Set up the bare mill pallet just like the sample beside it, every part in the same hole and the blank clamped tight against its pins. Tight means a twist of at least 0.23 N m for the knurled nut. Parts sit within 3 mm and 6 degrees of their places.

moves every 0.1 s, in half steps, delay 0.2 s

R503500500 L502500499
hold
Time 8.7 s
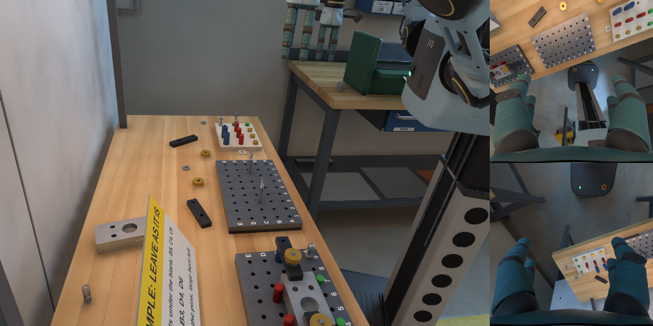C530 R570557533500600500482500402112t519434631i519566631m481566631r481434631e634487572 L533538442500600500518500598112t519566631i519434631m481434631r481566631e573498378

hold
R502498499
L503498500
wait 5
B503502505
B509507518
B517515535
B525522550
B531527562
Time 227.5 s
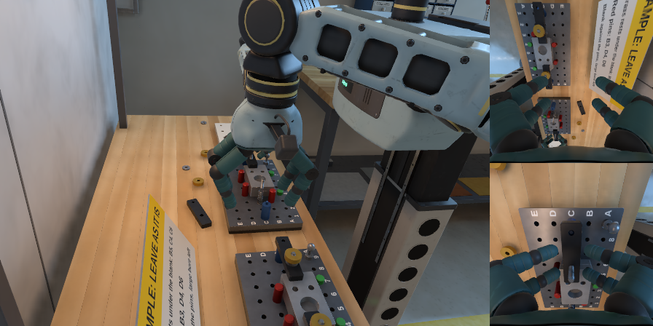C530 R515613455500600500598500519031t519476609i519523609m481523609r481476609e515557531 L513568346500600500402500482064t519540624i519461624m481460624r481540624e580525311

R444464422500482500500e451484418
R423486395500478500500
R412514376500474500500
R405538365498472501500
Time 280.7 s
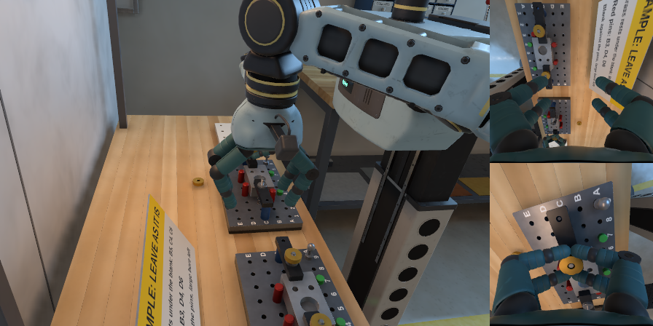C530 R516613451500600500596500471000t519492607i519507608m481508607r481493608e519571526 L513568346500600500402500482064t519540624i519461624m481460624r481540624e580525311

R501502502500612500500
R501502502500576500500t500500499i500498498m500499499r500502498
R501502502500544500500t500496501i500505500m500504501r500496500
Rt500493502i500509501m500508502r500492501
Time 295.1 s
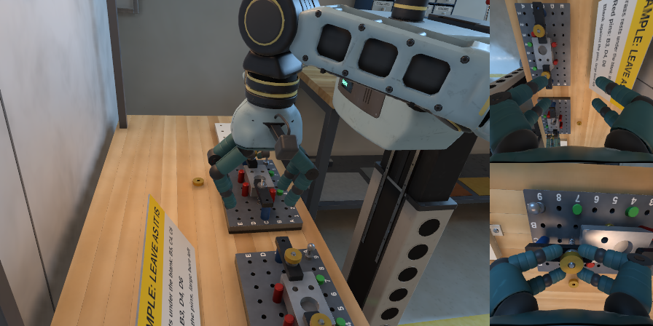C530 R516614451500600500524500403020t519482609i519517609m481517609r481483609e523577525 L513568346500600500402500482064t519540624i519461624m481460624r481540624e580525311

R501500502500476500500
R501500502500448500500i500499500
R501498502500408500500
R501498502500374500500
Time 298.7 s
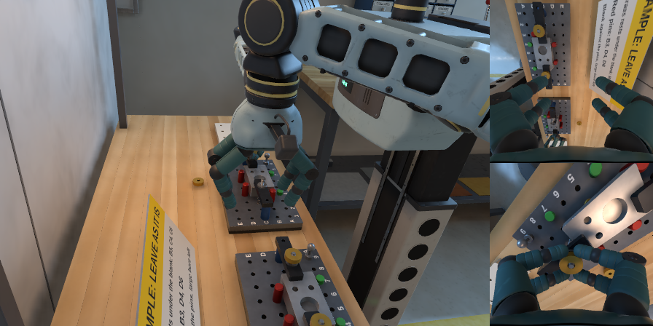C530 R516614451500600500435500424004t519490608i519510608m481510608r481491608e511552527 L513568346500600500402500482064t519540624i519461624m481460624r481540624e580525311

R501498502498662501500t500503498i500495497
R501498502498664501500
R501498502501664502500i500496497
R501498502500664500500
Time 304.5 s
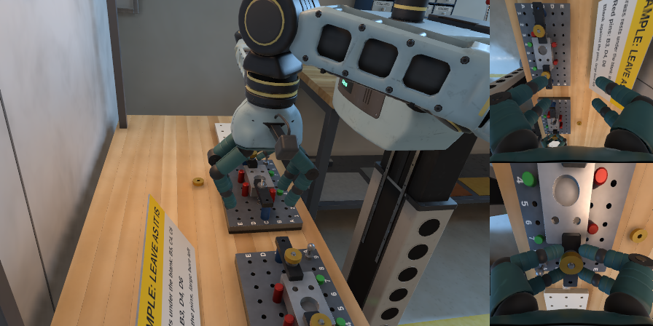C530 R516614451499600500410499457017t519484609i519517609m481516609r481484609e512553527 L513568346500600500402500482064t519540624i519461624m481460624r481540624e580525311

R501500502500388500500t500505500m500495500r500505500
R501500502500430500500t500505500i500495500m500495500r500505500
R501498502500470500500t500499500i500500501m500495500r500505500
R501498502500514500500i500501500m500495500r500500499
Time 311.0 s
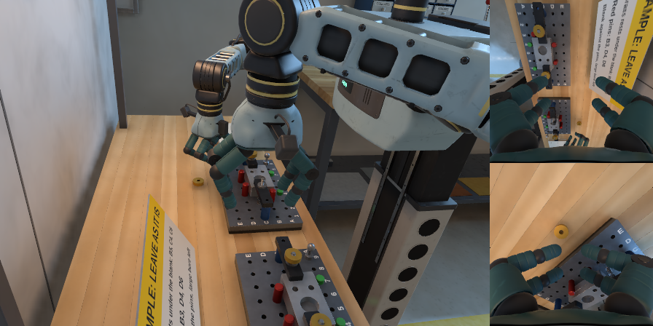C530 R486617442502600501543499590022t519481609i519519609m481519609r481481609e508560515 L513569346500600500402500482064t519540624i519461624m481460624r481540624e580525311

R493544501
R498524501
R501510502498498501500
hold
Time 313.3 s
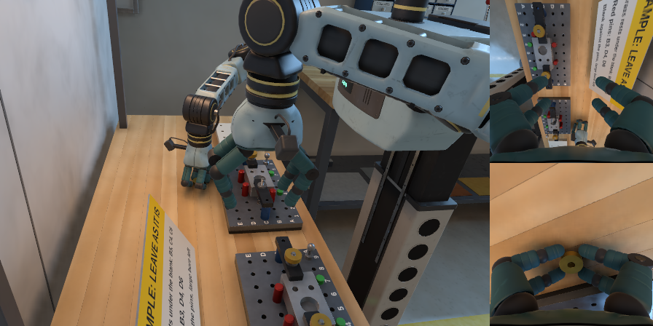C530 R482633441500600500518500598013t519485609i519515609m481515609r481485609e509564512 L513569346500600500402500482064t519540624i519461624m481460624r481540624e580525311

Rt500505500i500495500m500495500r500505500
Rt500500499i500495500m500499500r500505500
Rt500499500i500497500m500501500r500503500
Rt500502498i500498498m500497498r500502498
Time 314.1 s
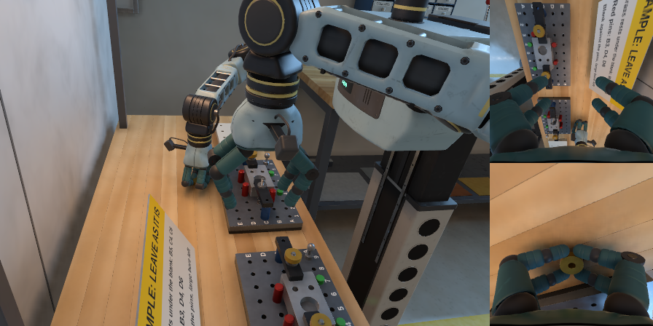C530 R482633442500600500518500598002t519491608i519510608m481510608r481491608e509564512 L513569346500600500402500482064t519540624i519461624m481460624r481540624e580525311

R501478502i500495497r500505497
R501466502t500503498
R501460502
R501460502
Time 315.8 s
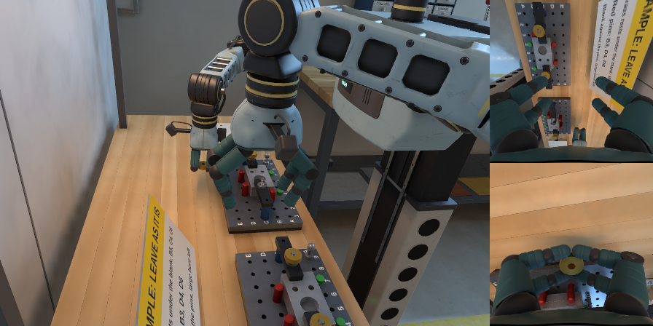C530 R486618439500600500488500599001t519492608i519509608m481509608r481491608e507559513 L513569346500600500402500482064t519540624i519461624m481460624r481540624e580525311

R562448468502358499500
R562470468502356499500
R562486468502356499500
R565494468502356499500
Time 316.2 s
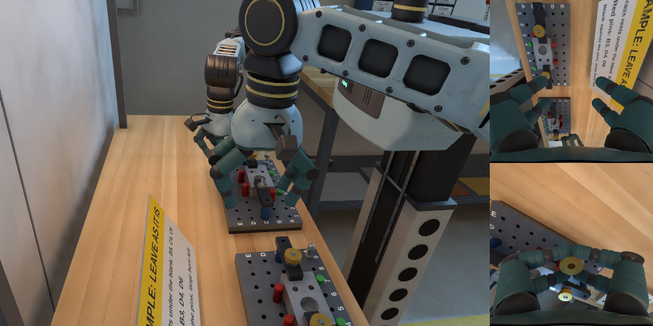C530 R495607434499600500425499566001t519492608i519509608m481509608r481491608e505553511 L513569346500600500402500482064t519540624i519461624m481460624r481540624e580525311

R565498468499356498500
R565498468499356498500
R562500468499356498500
R562500468500356500500
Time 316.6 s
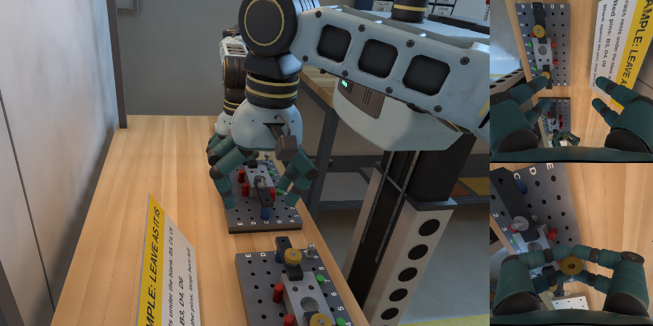C530 R506606428500600500401500485001t519492608i519509608m481509608r481491608e503551505 L513569346500600500402500482064t519540624i519461624m481460624r481540624e580525311

R562500468500356500500
R562498468500358500500
R561498469502364499500
R552498474502382499500
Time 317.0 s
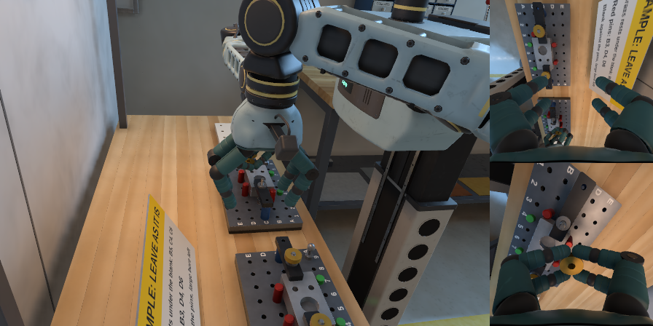C530 R515606423499600500440500420001t519492608i519509608m481509608r481491608e502549498 L513569346500600500402500482064t519540624i519461624m481460624r481540624e580525311

R541498480500406500500
R529502488499436498500
R517504496499464498500
R510510499
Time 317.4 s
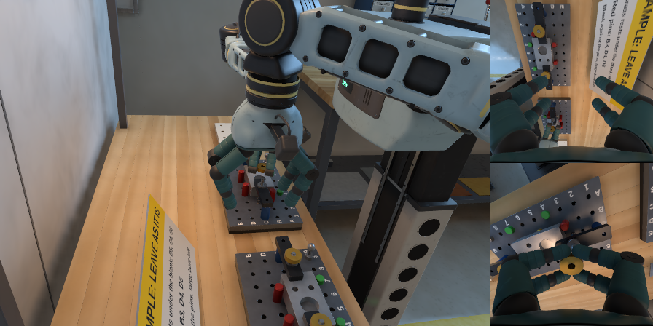C530 R522606419499600500488500401001t519492608i519509608m481509608r481491608e501548493 L513569346500600500402500482064t519540624i519461624m481460624r481540624e580525311

R504514502
R501514502
hold
hold
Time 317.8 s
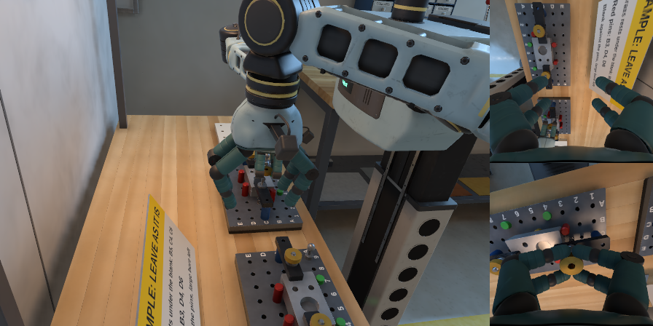C530 R523608418500600500499500400001t519492608i519509608m481509608r481491608e502549492 L513569346500600500402500482064t519540624i519461624m481460624r481540624e580525311

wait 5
R500500503
R500504503
R497506503
R497506503
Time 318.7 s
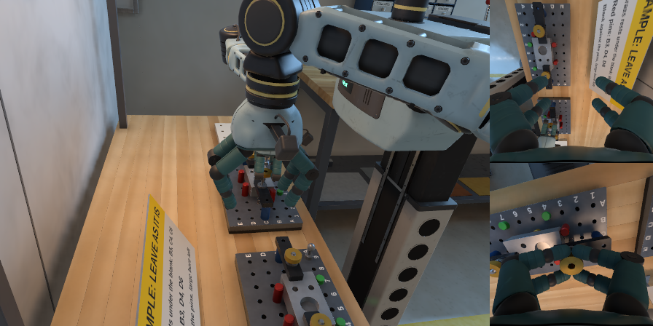C530 R523609418500600500499500400001t519492608i519509608m481509608r481491608e502549492 L513569346500600500402500482064t519540624i519461624m481460624r481540624e580525311

R497506503
R497504503
R500506503
R501506502
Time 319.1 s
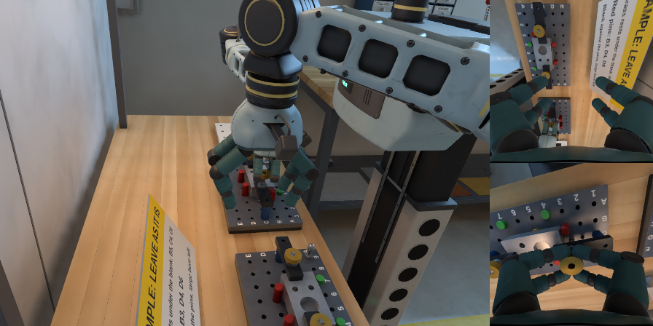C530 R522610419500600500499500400001t519492608i519509608m481509608r481491608e502550492 L513569346500600500402500482064t519540624i519461624m481460624r481540624e580525311

hold
hold
hold
hold
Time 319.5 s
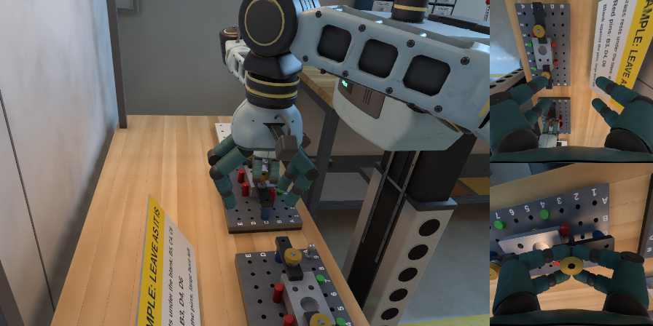C530 R522611418500600500499500400001t519492608i519509608m481509608r481491608e502550492 L513569346500600500402500482064t519540624i519461624m481460624r481540624e580525311

R503504503
R503508503
R503512503
R501514502500502500500
R501510502500522500500
R501506502500550500500
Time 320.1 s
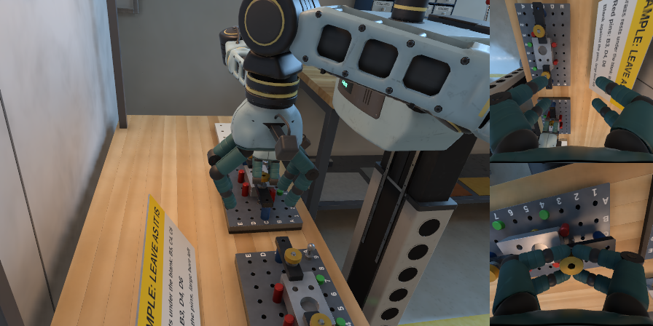C530 R522612419500600500499500400001t519492608i519509608m481509608r481491608e502551492 L513569346500600500402500482064t519540624i519461624m481460624r481540624e580525311

R503502503500590500500
R503500503498624501500
R501500502498646501500
R501500502500656500500
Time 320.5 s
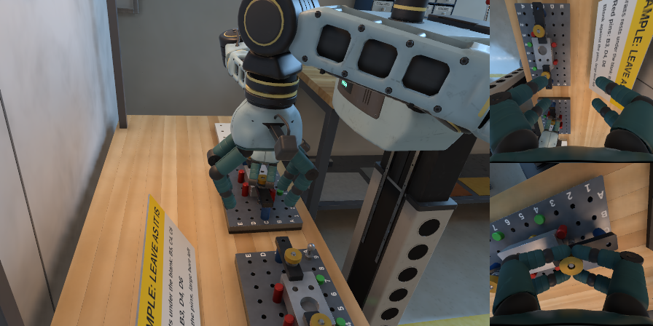C530 R522613418500600500470500404000t519492608i519508607m481509608r481492608e502553492 L513569346500600500402500482064t519540624i519461624m481460624r481540624e580525311

R501500502500660500500
R501500502500662500500e511536501
R501500502500662500500
R501500502500662500500
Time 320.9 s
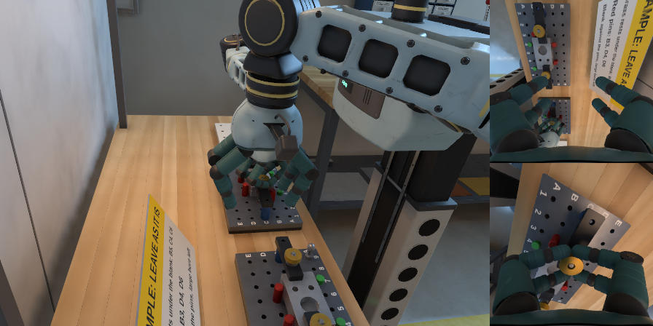C530 R522613418500600500415500448000t519492608i519508607m481509608r481492608e503555492 L513568346500600500402500482064t519540624i519461624m481460624r481540624e580525311

R501500502498662501500
R501500502500662503500
R501500502501660502500
R501500502500660500500
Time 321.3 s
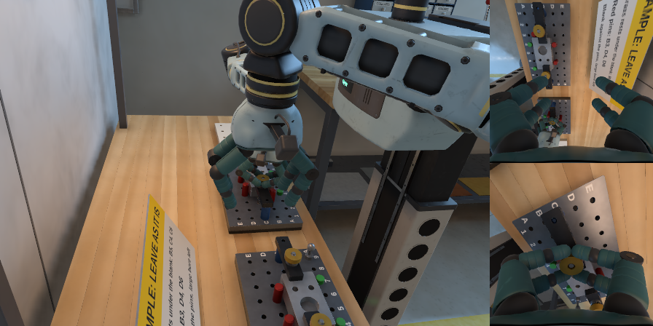C530 R522613418500600500409500541000t519492608i519508607m481509608r481492608e505562493 L513569346500600500402500482064t519540624i519461624m481460624r481540624e580525311

R501500502500660500500e518540500
R500500503500662500500e513528500
R500500503500662500500e510520499
R500500503501662502500e502504499
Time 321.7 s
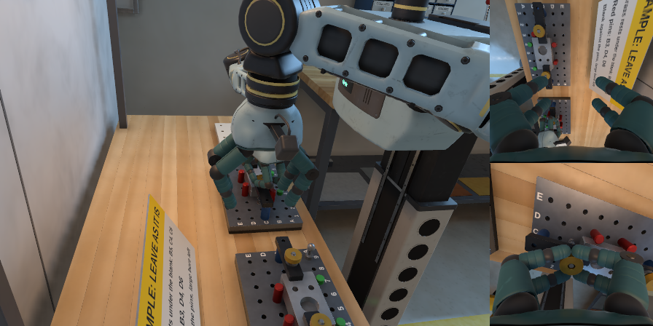C530 R522613418500600500472500596000t519492608i519508607m481509608r481492608e508567493 L513568346500600500402500482064t519540624i519461624m481460624r481540624e580525311

R500500503501662502500e502502499
R500500503500662500500e502504499
R500500503500662500500e500500500
R501500504500662500500e500502500
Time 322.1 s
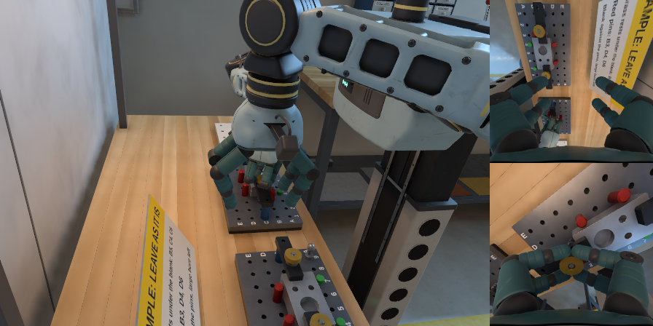C530 R522613418500600500546500589000t519492608i519508607m481509608r481492608e508568493 L513568346500600500402500482064t519540624i519461624m481460624r481540624e580525311

R501500504500660500500e499496498
R503500503500660500500e500500500
R503500503500660500500e498496501
R503500503500658500500
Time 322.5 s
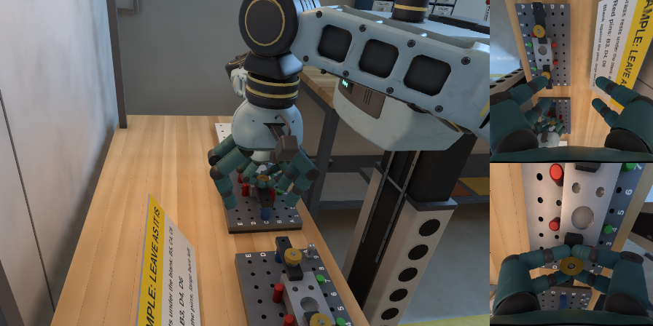C530 R522613418500600500597500522000t519492608i519508607m481509608r481492608e508569493 L513569346500600500402500482064t519540624i519461624m481460624r481540624e580525311

R503500503500638500500
R503500503500612500500m500495497
R503500503500574500500t500500499i500499499m500498499r500501499
R503500503500544500500t500496500i500504500m500503500r500496500
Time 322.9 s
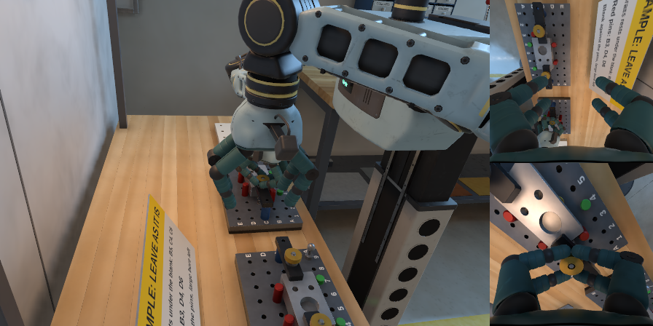C530 R522613419500600500582500443000t519492608i519508607m481509608r481492608e509569493 L513569346500600500402500482064t519540624i519461624m481460624r481540624e580525311

Rt500492501i500508501m500507501r500492501
Ri500508501m500507501r500492501
Rt500494502i500507502m500506502r500493502
Rt500498501i500503501m500503501
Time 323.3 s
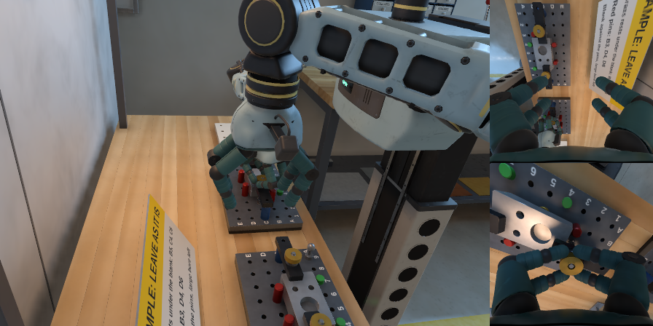C530 R522613419500600501559501419007t519488608i519511608m481512608r481489608e510571493 L513569346500600500402500482064t519540624i519461624m481460624r481540624e580525311

Rm500501500r500499500
Rr500501500
R501500502498496501500i500499500m500499500
R501498502498476501500
R500498503498448501500
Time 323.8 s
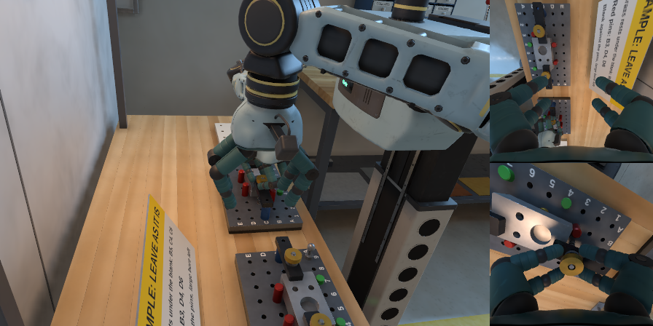C530 R522614419500600501558500419017t519483609i519517609m481517609r481483609e510572493 L513569346500600500402500482064t519540624i519461624m481460624r481540624e580525311

R500498503500408500500
R500498503500376500500
R501498502502354499500
R500496503500344500500
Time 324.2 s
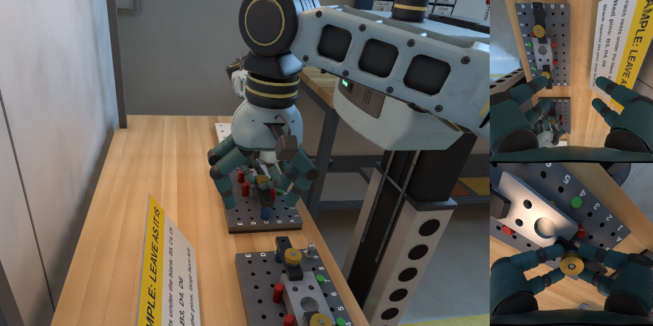C530 R522613419500600500580500440017t519483609i519516609m481516609r481484609e509570493 L513569346500600500402500482064t519540624i519461624m481460624r481540624e580525311

R501496502500340500500
R501496502500338500500
R501496502500338500500
R501498502500336500500
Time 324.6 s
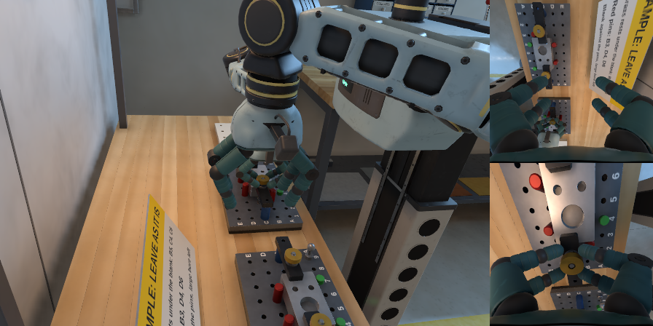C530 R522613419500600500598500518017t519483609i519516609m481516609r481484609e506564493 L513569346500600500402500482064t519540624i519461624m481460624r481540624e580525311

R501498502500338500500
R501498502500338500500
R501498502500338500500
R501498502500338500500
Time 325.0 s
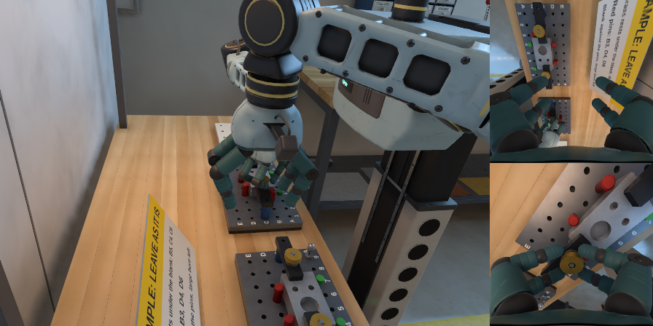C530 R522613418500600500540500592017t519483609i519516609m481516609r481484609e504557493 L513569346500600500402500482064t519540624i519461624m481460624r481540624e580525311

R501500502500338500500
R501498502500338500500
R501500502500338500500
R503498503500336500500
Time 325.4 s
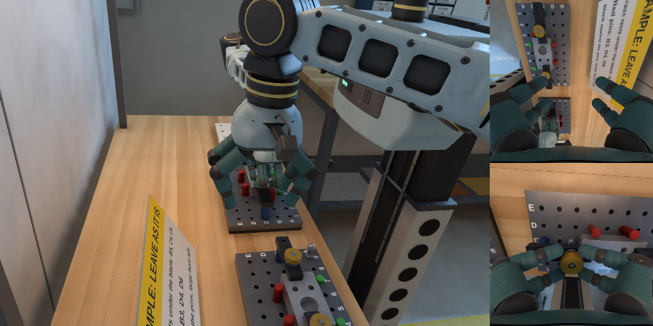C530 R522613418500600500455500589017t519483609i519516609m481516609r481484609e502552492 L513569346500600500402500482064t519540624i519461624m481460624r481540624e580525311

R503500503500336500500
R503498503500338500500
R503500503500338500500
R503498503502338499500
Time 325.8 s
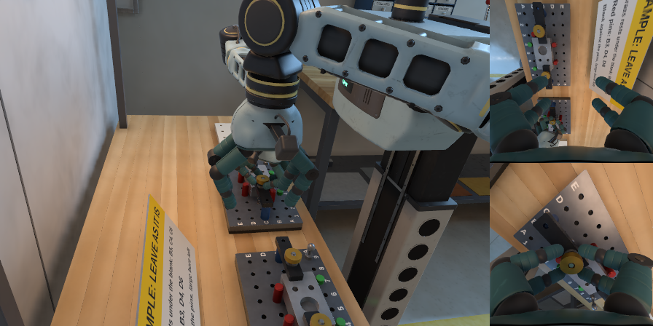C530 R522613418499600500403499523017t519483609i519516609m481516609r481484609e502548491 L513569346500600500402500482064t519540624i519461624m481460624r481540624e580525311

R501498502500338500500
R500498503500338500500
R501500504500338500500
R501500504500342500500t500505500i500495500m500495500r500505500
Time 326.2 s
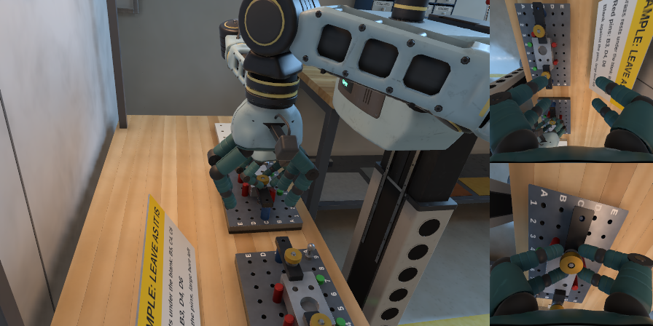C530 R522613418500600500420500440017t519483609i519516609m481516609r481484609e501545491 L513569346500600500402500482064t519540624i519461624m481460624r481540624e580525311

R503500503502362499500
R501498502500390500500t500505500i500495500m500495500r500505500
R501498502500432500500t500505500i500501500m500495500r500505500
R501500502500470500500t500501500i500501500m500500499r500505500
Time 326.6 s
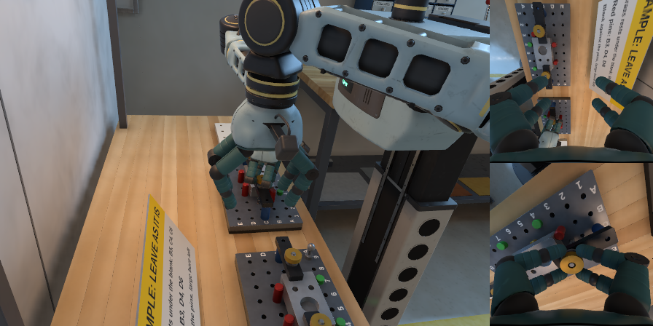C530 R522613418500600500484500401008t519488609i519512609m481512609r481488609e501543490 L513569346500600500402500482064t519540624i519461624m481460624r481540624e580525311

R503500503500514500500t500501499i500498499m500499499r500501499
R501500502500550500500t500502498i500495497m500497497r500503497
R501500502500592500500t500503497i500493496m500494496r500504496
R501498502500626500500
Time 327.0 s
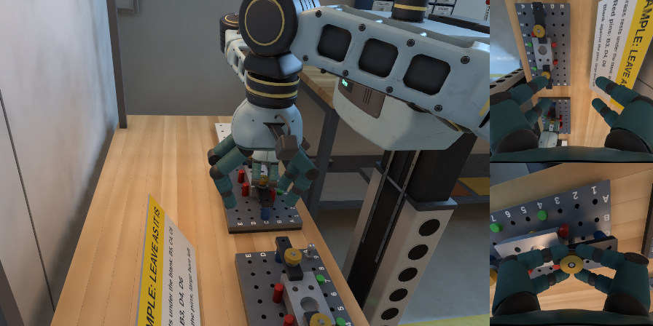C530 R522613419500600500489500401006t519490609i519512609m481511609r481490609e501543490 L513568346500600500402500482064t519540624i519461624m481460624r481540624e580525311

R503498503500650500500i500496498
R503498503500660500500t500503498i500495497m500495497r500504497
R503498503500662500500
R501498502498664501500t500504498i500494497m500495497r500505497
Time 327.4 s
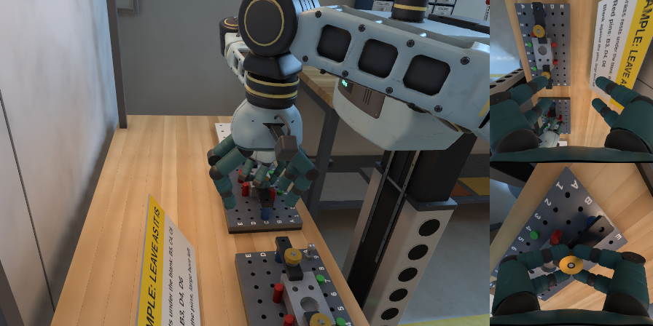C530 R522613419500600500426500432004t519490608i519510608m481509608r481491608e501545491 L513569346500600500402500482064t519540624i519461624m481460624r481540624e580525311

R501498502498664501500m500495497
R503498503498666501500
R501498502500664500500
R501498502500664500500
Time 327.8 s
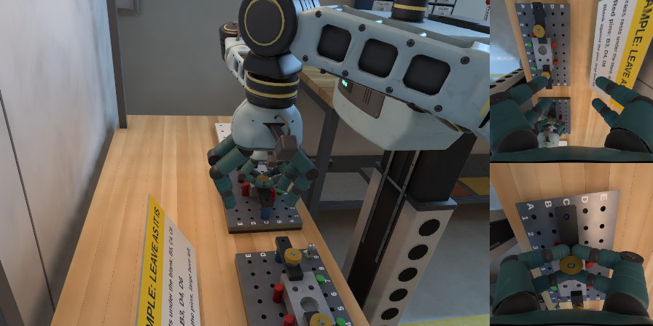C530 R522613418500600500400500503001t519491608i519508608m481508608r481492608e501547491 L513568346500600500402500482064t519540624i519461624m481460624r481540624e580525311

R501498502500664500500
R501498502500666500500
R501498502500666500500
R501498502500664500500
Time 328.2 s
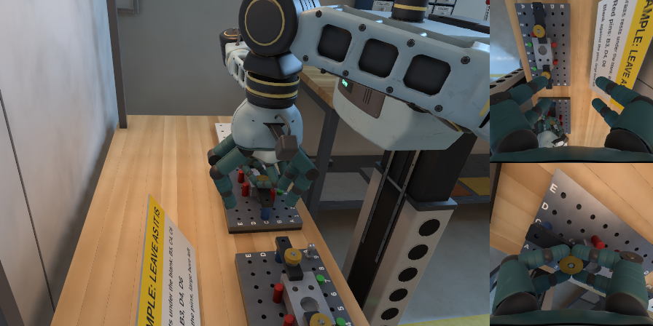C530 R522613418500600500439500579001t519491608i519508608m481508608r481492608e502551492 L513568346500600500402500482064t519540624i519461624m481460624r481540624e580525311

R501498502501664502500
R501498502501664502500
R501498502500664500500
R501498502500664500500
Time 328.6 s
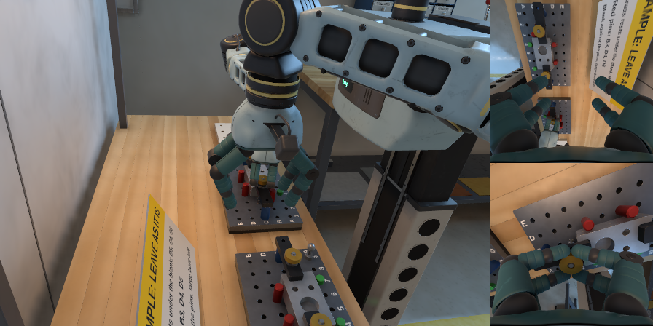C530 R522613418500600500522500598001t519491608i519508608m481508608r481492608e503555493 L513568346500600500402500482064t519540624i519461624m481460624r481540624e580525311

R501498502500664500500
R501498502500666500500
R501498502500666500500
R501498502500666500500
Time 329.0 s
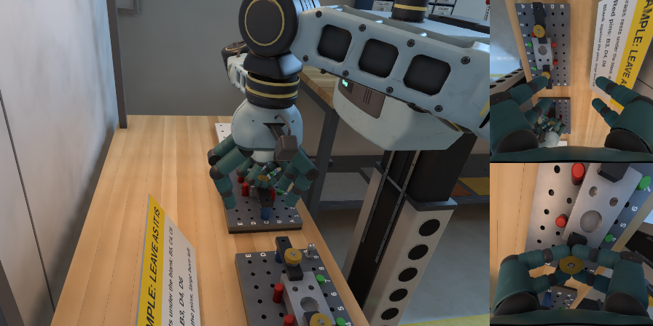C530 R522613418500600500589500545001t519491608i519508608m481508608r481492608e505560493 L513569346500600500402500482064t519540624i519461624m481460624r481540624e580525311

R501498502500664500500
R500498503500660500500
R503498503500640500500
R501498504500612500500t500504498m500495497
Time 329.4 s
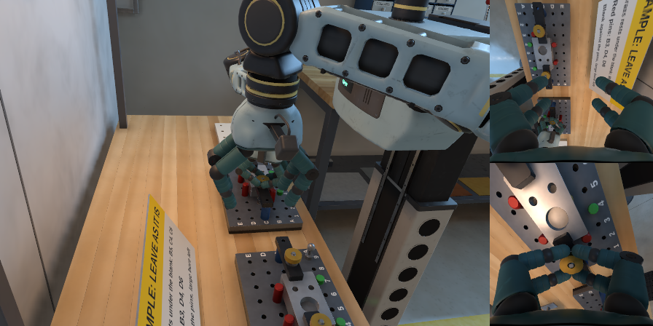C530 R522613418500600500586500450001t519491608i519508608m481508608r481492608e507567493 L513569346500600500402500482064t519540624i519461624m481460624r481540624e580525311

R503498503500576500500t500501499i500498498m500498498r500501498
R503498503500544500500t500496500i500504500m500504500r500496500
Rt500493501i500507501m500508501r500492501
Rt500493501i500508501m500508501r500492501
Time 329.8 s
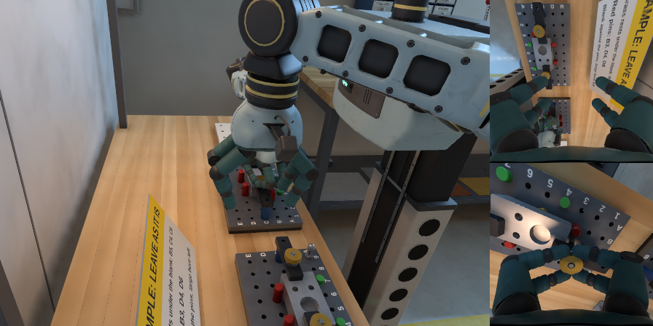C530 R522613418500600500553500415002t519491608i519509608m481508608r481492608e509570493 L513569346500600500402500482064t519540624i519461624m481460624r481540624e580525311

Rt500495501i500507501m500507501r500493501
Rt500498500i500504500m500503500
Ri500501500r500499500
Ri500499500m500499500
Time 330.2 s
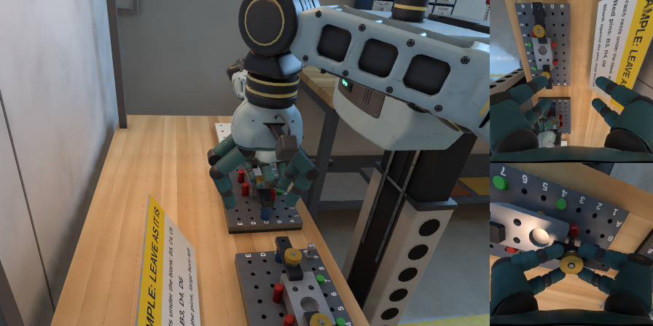C530 R522613418500600500548500412018t519483609i519517609m481517609r481483609e509571493 L513569346500600500402500482064t519540624i519461624m481460624r481540624e580525311

R500498503498496501500r500501500
R500498503498476501500
R500498503500448500500
R501500502500408500500
R501500502500374500500
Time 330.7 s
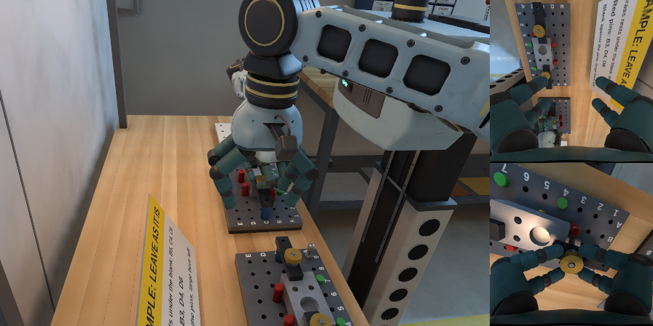C530 R522613419500600500557500418017t519483609i519516609m481516609r481483609e509570493 L513569346500600500402500482064t519540624i519461624m481460624r481540624e580525311

R501500502500352500500
R503498503500342500500
R503498503500338500500
R503498503500336500500
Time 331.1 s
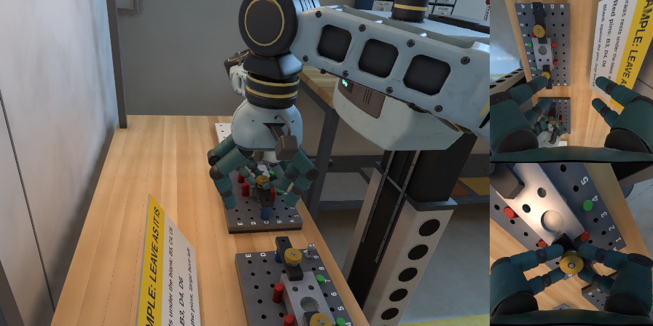C530 R522613418500600500594500465017t519483609i519516609m481516609r481484609e507566493 L513569346500600500402500482064t519540624i519461624m481460624r481540624e580525311

R501500502500334500500
R501498502500334500500
R501500502500334500500
R501498502500336500500
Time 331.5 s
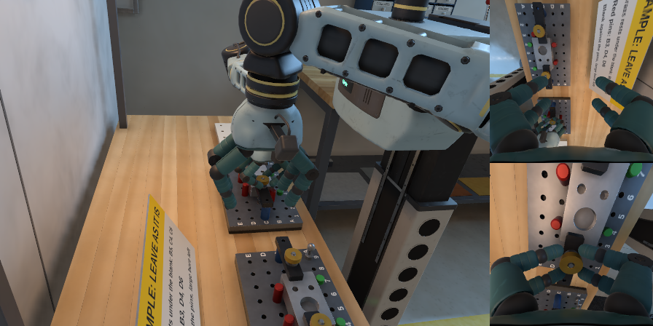C530 R522613418500600500580500559017t519483609i519516609m481516609r481484609e504559493 L513569346500600500402500482064t519540624i519461624m481460624r481540624e580525311

R501498502500336500500
R500498503500336500500
R501498504500336500500
R501500504500336500500
